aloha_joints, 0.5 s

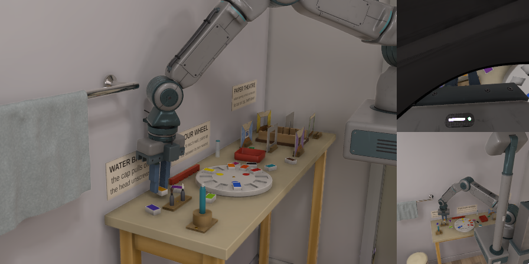R joints -39 64 2 75 -10 38 63, 549 397 29, 9 -2 -100, -25 -97 -1, 19. Torso joints 492. Base. Camera 32 1188 402, 45 -86 -25, -88 -47 1
[-0.685, 1.112, 0.039, 1.309, -0.176, 0.669, 1.094, 0.17, 0.492, 0.000, 0.000, 0.000]

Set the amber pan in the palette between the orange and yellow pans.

[-0.627, 0.930, 0.005, 1.599, -0.156, 0.567, 1.114, 0.14, 0.492, 0.000, 0.000, 0.000]
